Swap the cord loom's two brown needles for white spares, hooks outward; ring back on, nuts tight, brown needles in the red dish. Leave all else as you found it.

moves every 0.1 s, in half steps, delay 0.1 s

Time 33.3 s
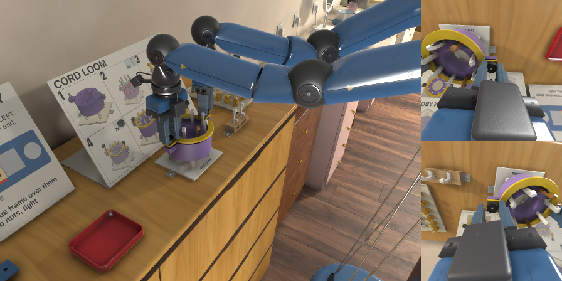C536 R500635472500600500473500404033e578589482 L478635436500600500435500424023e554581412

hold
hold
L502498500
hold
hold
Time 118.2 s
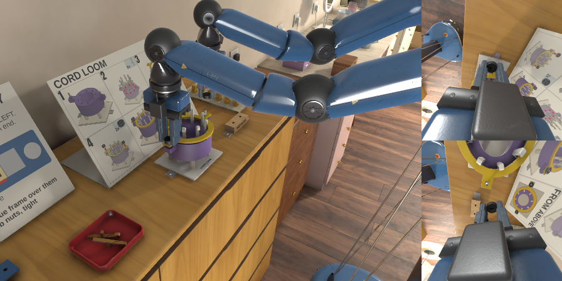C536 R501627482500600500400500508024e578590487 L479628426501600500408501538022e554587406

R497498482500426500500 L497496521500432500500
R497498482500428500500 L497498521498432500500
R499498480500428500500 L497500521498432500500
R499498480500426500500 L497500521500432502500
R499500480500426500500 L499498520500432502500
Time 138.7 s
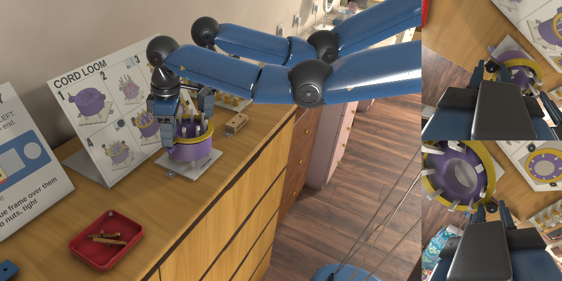C536 R500635471500600500455500589033e578590482 L478635436500600500498500600034e554582412

R502498500500392500500 L500500500500390500500
R500498500502392500500 L500500500500390500500
R500498500502390500500 L500498500500390500500
R502500500500390500500 L502498500500392500500
R502500500500390500500 L502498500500392500500
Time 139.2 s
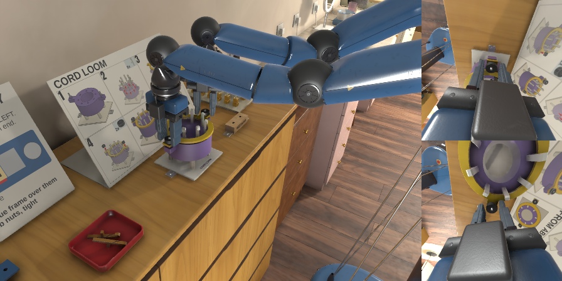C536 R500635471500600500400500506033e578589481 L477635437500600500412500548034e553581412

R500500500500390500500 L502500500500390500500
R500498500500392500500 L500500500500390500500
R500498502500392500500 L500500500500390500500
R500500500500398500481 L500498500500398500480
R502500500500434500500 L502500500500436500500
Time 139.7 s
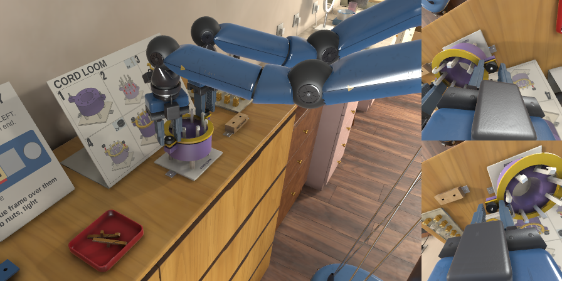C536 R500635471500600500444500417033e578589481 L477635436500600500414500448034e553582412

R502498500500482500500 L502500500500482500500
R500498500500540500500 L500500500500540500500
R500500500500586500500 L500498500500588500500
R500500500500606500500 L500498500500606500500
R500500500500610500500 L500498500500608500500
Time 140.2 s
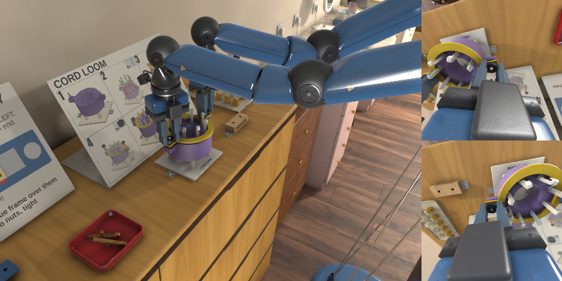C536 R500635471500600500441500419023e578589481 L478635436500600500412500452024e553581412

R500500500500610502500 L500498500500610500500
R500500500500610502500 L500498500500610500500
R500500500500610500500 L500498500500610500500
R502500500498610500500 L500498500500610500500
R502500500498610500500 L500498500500610500500
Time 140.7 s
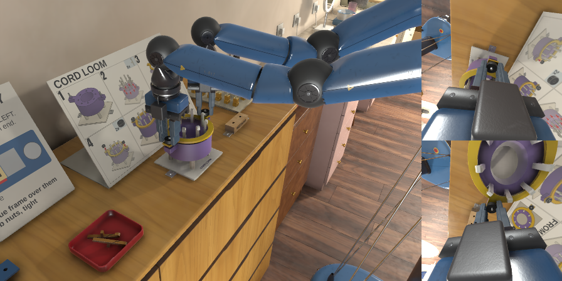C536 R500635471500600500401500511023e578589481 L478635436500600500414500552024e553581412

R502500500500610500500 L500498500500610500500
R502500500500610500500 L500498500500610500500
R502500500500608500500 L500498500502610500500
R502500500500608500500 L500498500502610500500
R502500500500610500500 L500498500500610500500
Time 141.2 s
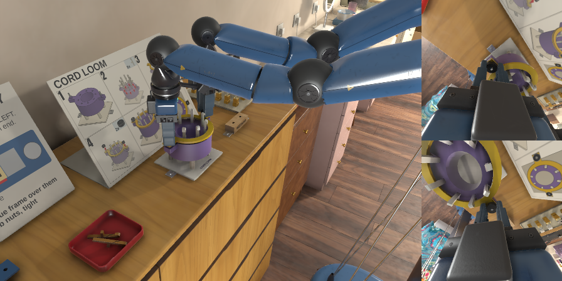C536 R500635471500600500459500591023e578590481 L478635436500600500502500600024e553581412

R502500500500610500500 L500498500500610500500
R502500500500610500500 L500498500502608500500
R502500500500610500500 L500498500502608500500
R502500500500610500500 L500498500502610500500
R502500500498610500500 L500498500502610500500
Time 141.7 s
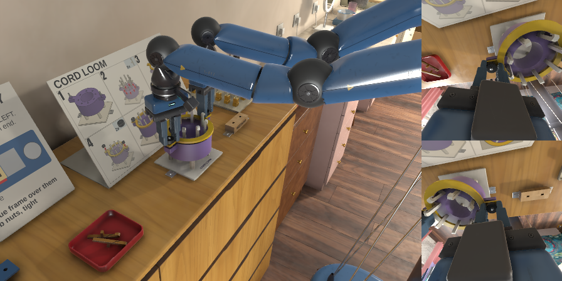C536 R500635471500600500559500581023e578590481 L478636436500600500587500549024e553581412

R502500500498608500500 L500498500500610500500
R500500500500610500500 L500498500500610500500
R500500500500610500500 L500498500500610500500
R500500500500610500500 L500498500500610500500
R502500500500610500500 L500498500500608500500
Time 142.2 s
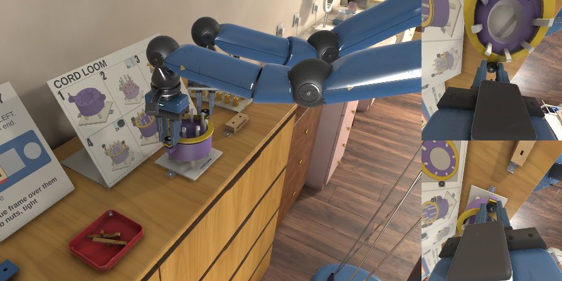C536 R500635471500600500600500490023e578590481 L478636436500600500586500449024e553581412

R502500500500610500500 L500498500502608500500
R502500500500602500511 L500498500502602500510
R502500500500564500500 L500498500500566500509
R502500500500524500500 L500498500500526502500
R502500500500506500500
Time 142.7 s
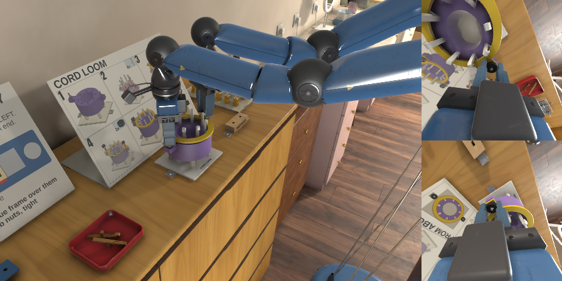C536 R500635471500600500554500416023e578589481 L478636436501600500513500401024e553581412

L502500500500500500500
hold
hold
hold
hold
R500498500500454500500 L500498500500454500500
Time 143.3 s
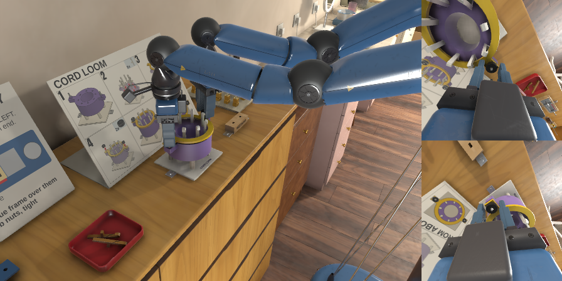C536 R500636471500600500552500415034e578590481 L478636436500600500511500401033e554582412

R500498500500408500500 L500498500500408500500
R500498500500392500500 L500498500500392500500
R502500500500390500500 L502500500500390500500
R502500500500390500500 L502500500500390500500
R500500500500390500500 L500500500500390500500
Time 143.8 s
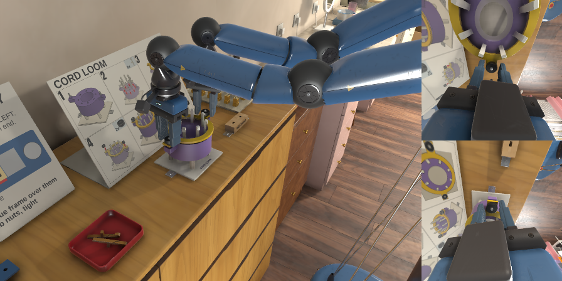C536 R500636471500600500599500484034e578590481 L478636436500600500583500444033e554582412

R500498500500390500500 L500498500500390500500
R502498502500390500500 L502498500500390500500
R502500500500392500500 L502500500500392500500
R500500500500392500500 L500500500500392500500
R500498500500390500500 L500500500500390500500
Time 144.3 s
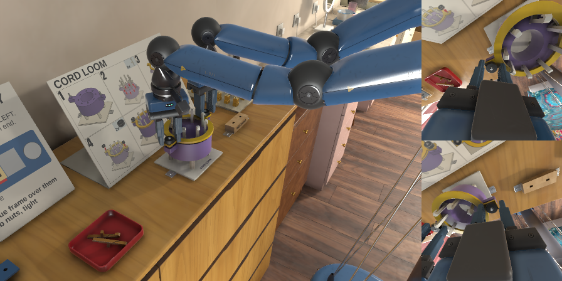C536 R500636471500600500563500577034e578590482 L478636436500600500590500543033e554582412

R500498500502390500500 L502498500500390500500
R502500500502390500500 L502498502500390498500
R502500500500390500500 L500500500500390498500
R500498500500392500500 L500500500500392500500
R500498500500392500500 L502498500500392500500
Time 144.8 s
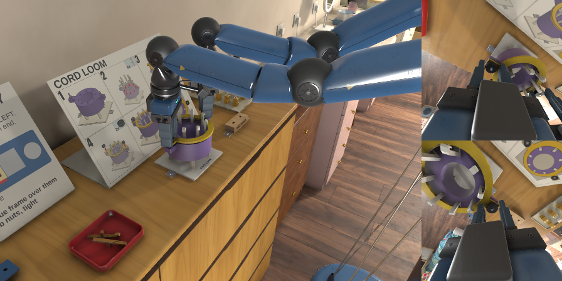C536 R500636471500600500465500594034e578590482 L477636436501600500508500600033e553581412

R502500500500390500500 L502498500500390500500
R502500500500390500500 L500498500500390500500
R500498500500390500500 L500500500500390500500
R500498500502392500500 L500500500500392500500
R500500500502392500500 L500500500500392500500
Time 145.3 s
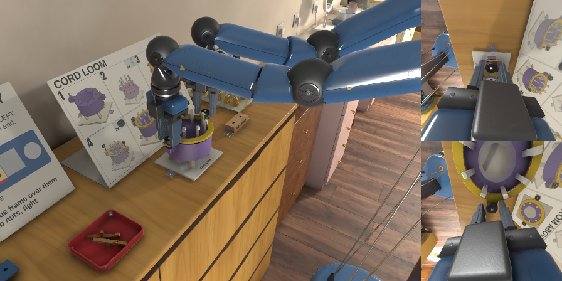C536 R500635471500600500401500517034e578590482 L477636437501600500418500557033e553581412

R502500500500390500500 L500498500500390500500
R500498500500390500500 L502498500498390500500
R500498500500390500500 L502498500498390500500
R502500500500390500500 L500500500500390500500
R502500500500398500481 L500500500500398500481
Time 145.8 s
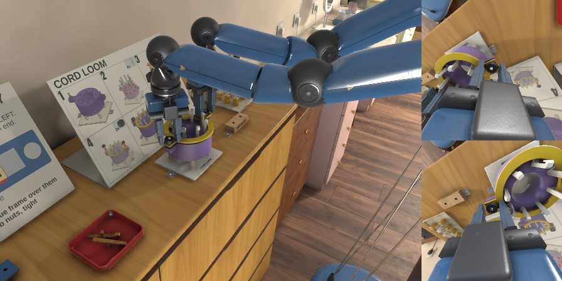C536 R500635471500600500436500423034e578589481 L478636437500600500409500457033e553581412

R500500500500436500500 L502498500500436500500
R500498500500482500500 L502498500500482500500
R500498500500540500500 L500500500500540500500
R500498500500586500500 L500500500500586500500
R500498500500604502500 L500500500500604500500
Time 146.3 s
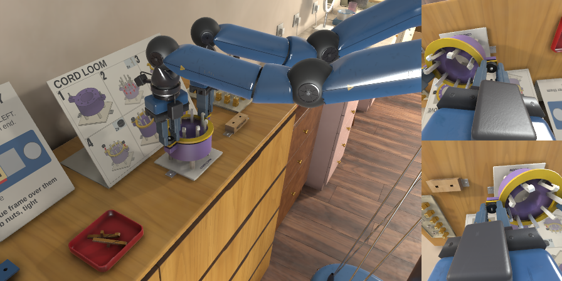C536 R500636471500600500450500414023e578589481 L478635436501600500418500443024e553581412

R500498500500608502500 L500500500500608500500
R502498500500608500500 L500500500502608500500
R502498500498606500490 L500500500502608500500
R502498500498606500500 L500500500500606500500
R500498500500608500500 L500500500500606500500
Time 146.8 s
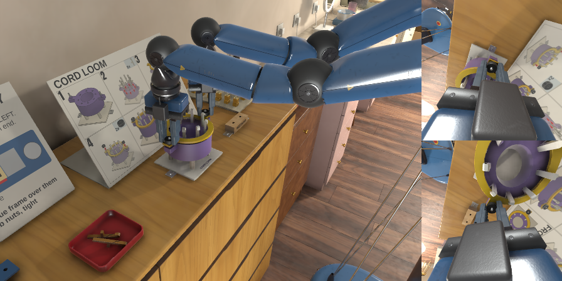C536 R500636471500600500400500497023e578590481 L478636436501600500409501541024e553581412

R500498500500608500500 L500500500500608500500
R500498500500608500500 L500500500502608500500
R500498500500608500500 L500500500502608500500
R502498500500608500500 L500500500500608500500
R502498500500608500500 L500500500500608502500
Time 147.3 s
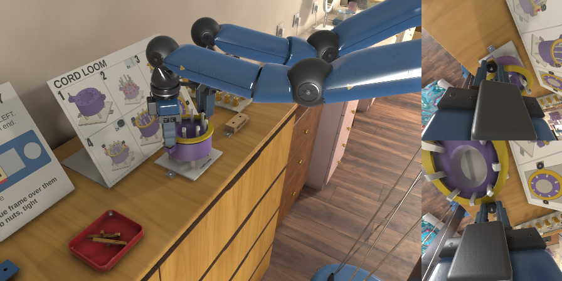C536 R500636471500600500446500584022e578590482 L477636436501600500487500599024e553581412

R502498500500606500500 L500500500502606502500
R500498500500606500500 L500500500502606500500
R500498500500608500500 L500500500500608500500
R500498500500608500500 L500500500500608500500
R500498500500606500500 L500500500500606500500
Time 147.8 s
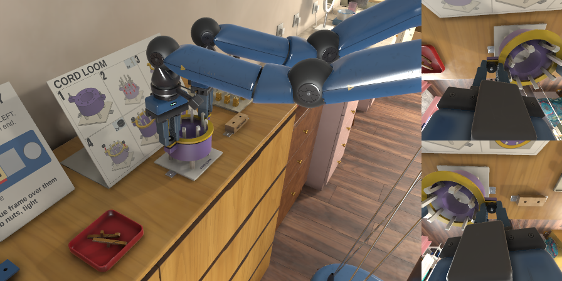C536 R500636471500600500544500590022e578589481 L478636436500600500578500563024e553581412

R502498500500598500500 L500500500502598500500
R502498500500590500500 L500500500500590500500
R502498500500578500500 L500500500500580500500
R500498500500564500500 L500500500500566500500
R500498500500540500500 L500500500500538500500
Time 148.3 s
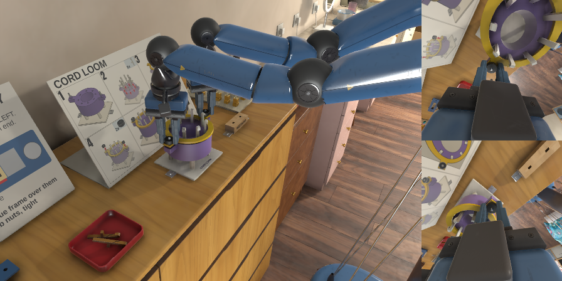C536 R500636471500600500596500528022e578589481 L478636437501600500599499484024e553581412

hold
L500500500500502500500
hold
hold
R502498500500540502500 L500500500500542502500
R502498500500570500500 L500500500500578502500
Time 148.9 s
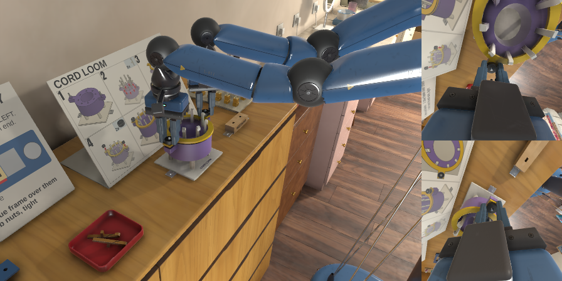C536 R500636471500600500599500517022e578589481 L478636437501600500596499473023e553581412

R502498500500552500500 L500500498500558500500
L500500498500524500500
R500498500500506500500
hold
hold
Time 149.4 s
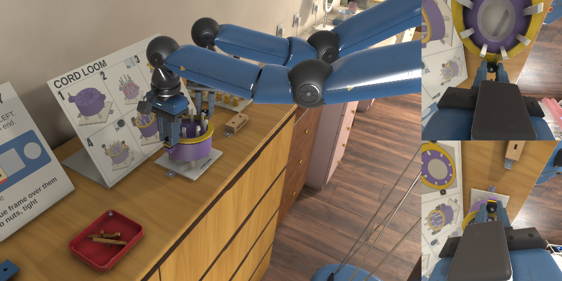C536 R500636471500600500599500484023e578590481 L478636437500600500580500439023e553581412

hold
R502498502500502500512 L500500500500502500512
hold
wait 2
R500500500
hold
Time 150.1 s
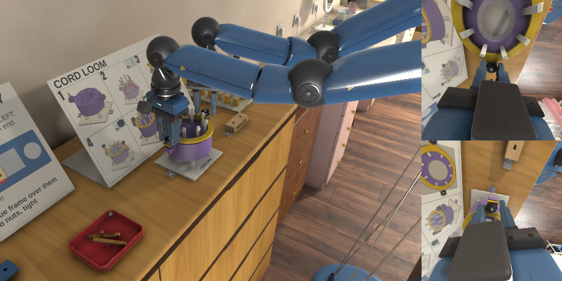C536 R500635472500600500599500483035e578590482 L478636437500600500579500439033e553581412

R500496498 L500496500
R502478498 L502480500
R502460500500498500500 L502462500500498500500
R502448500500482502500 L502450500500484500500
R502448500501462508500 L502450498500468502500
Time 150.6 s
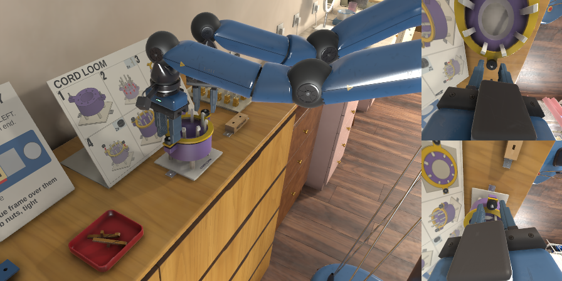C536 R500631471500600500599500484035e578589481 L477632436500600500579500439035e553581412

R512462500501454518500 L506460485503454506500
R525478502500452526500 L512474470503444510500
R539486502502452530500 L515484451506438515500
R551490501505452534500 L520490432509436521500
R563494501509448535500 L525492425511436523500
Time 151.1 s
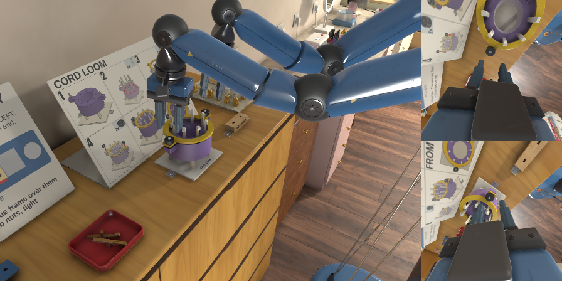C536 R504622472481598498595519524035e586602482 L479622430492600502598508480035e557590409

R575494503515440534500 L525492425514436524500
R579494502521440529500 L524494428515440522500
R577494503524444527500 L522496432519444519500
R563496503521454521500 L516496445517454516500
R543498504514468514500 L511498462512468510500
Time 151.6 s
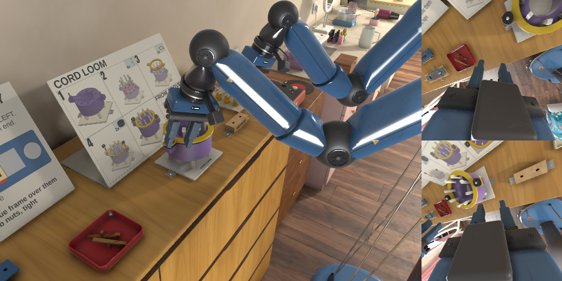C536 R524620472454589494560536572035e608623484 L486620411469595505588527539035e569610397

R523498503509482509500 L505498481507484505500
hold
R500502500500498500500 L498500500
hold
L500500500500500500500
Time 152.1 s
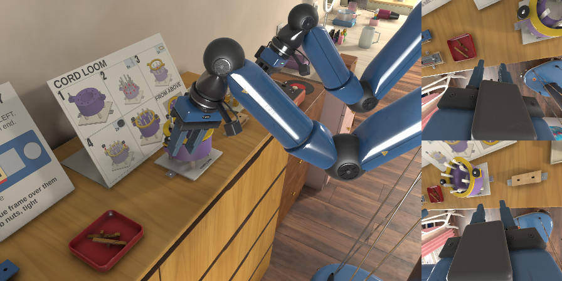C536 R530619473448585493544534583035e615627485 L487620405463593505579529554035e572614394

hold
hold
hold
hold
hold
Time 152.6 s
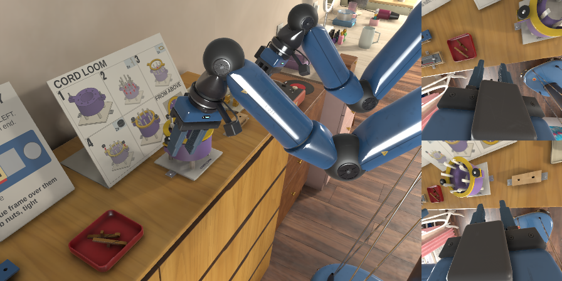C536 R530619473449585492544534583035e615627485 L487620405463593505579529554035e572614394

hold
hold
hold
hold
hold
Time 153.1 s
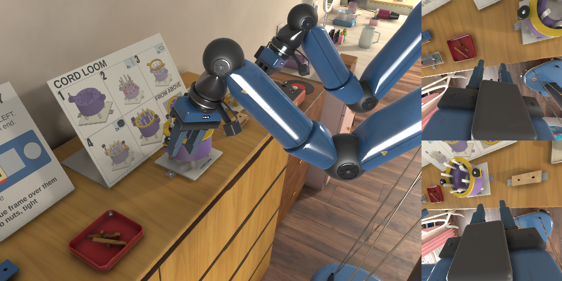C536 R530619473449585492544534583035e615627485 L487620405463593505579529554035e572614394

hold
hold
hold
hold
hold
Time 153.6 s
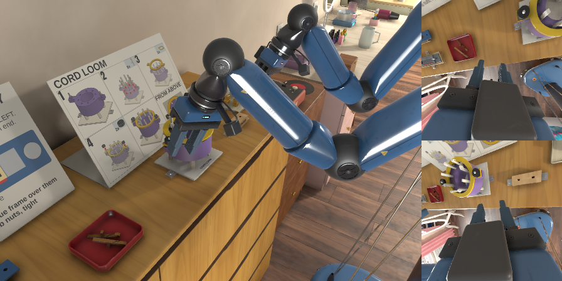C536 R530619473449585492544534583035e615627485 L487620405463593505579529554035e572614394

done
